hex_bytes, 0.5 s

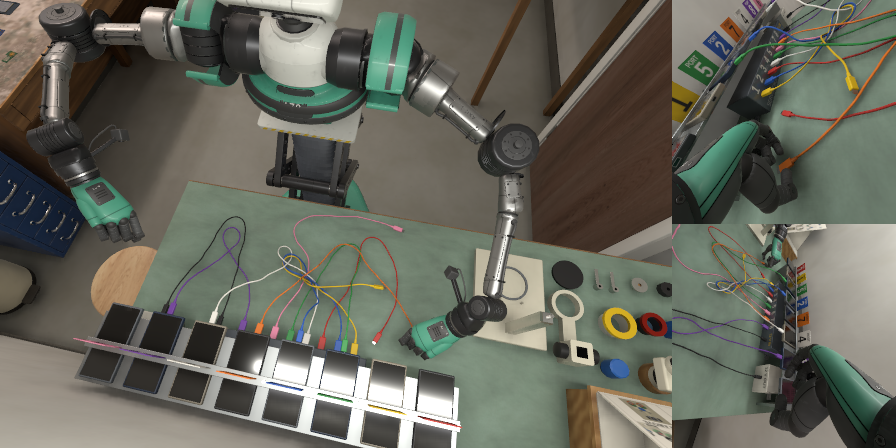R -456 674 287, -22 93 -30, 80 0 -60, 15, tips 17 26 106, 18 68 108, 6 43 74, -10 40 66, -22 39 60. L 202 900 97, 0 100 -8, 94 3 33, 11, tips 17 -28 106, 17 -66 108, 6 -44 74, -10 -40 66, -22 -39 59. Base. Camera 909, 0 91 42, 100 0 0

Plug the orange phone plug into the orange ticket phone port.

800800800800800800D8C800800800800800800800800800800800800800800800815806897800800800E6D8007E17F980381A7FE800800800800800800800800800800800800
